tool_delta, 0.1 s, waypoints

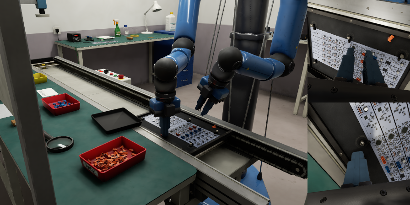R 37 418 779, 0 100 0, 92 0 39, 0. L 178 363 851, -27 91 32, 59 42 -69, 21. Base. Camera 1215, 0 37 93, 100 0 0

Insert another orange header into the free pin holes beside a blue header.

R500509502499500501500 L499501500499500500500 B500500500
